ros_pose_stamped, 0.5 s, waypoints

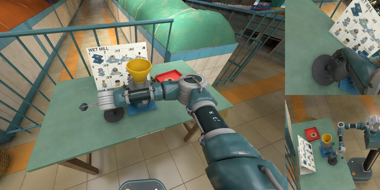R 500 155 56, 0 0 -100, 97 24 0, 50, tips 15 14 124, 21 79 125, 4 79 125, -12 79 122, -27 82 109. Base. Head -3 47. Camera 133 -6 571, 67 -4 -74, -6 -100 0
pose: {position: {x: 0.4995, y: 0.1551, z: 0.0555}, orientation: {x: -0.616, y: -0.788, z: 0.002, w: 0.001}}
gripper: {position: 0.0500}
thumb: {thumb_x: 0.0151, thumb_y: 0.0142, thumb_z: 0.1245}
index: {index_x: 0.0212, index_y: 0.0793, index_z: 0.1252}
middle: {middle_x: 0.0039, middle_y: 0.0791, middle_z: 0.1254}
ring: {ring_x: -0.0124, ring_y: 0.0794, ring_z: 0.1217}
little: {little_x: -0.0274, little_y: 0.0816, little_z: 0.1095}
base: {forward: 0.0000, left: 0.0000, turn_left: 0.000}
head: {pan: -0.060, tilt: 0.828}

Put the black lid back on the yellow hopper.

pose: {position: {x: 0.5005, y: 0.1554, z: 0.0273}, orientation: {x: -0.616, y: -0.788, z: 0.002, w: 0.002}}
gripper: {position: 0.0044}
thumb: {thumb_x: 0.0152, thumb_y: 0.0345, thumb_z: 0.1245}
index: {index_x: 0.0212, index_y: 0.0593, index_z: 0.1252}
middle: {middle_x: 0.0038, middle_y: 0.0592, middle_z: 0.1254}
ring: {ring_x: -0.0124, ring_y: 0.0595, ring_z: 0.1217}
little: {little_x: -0.0275, little_y: 0.0632, little_z: 0.1095}
base: {forward: 0.0000, left: -0.0001, turn_left: 0.000}
head: {pan: -0.062, tilt: 0.827}
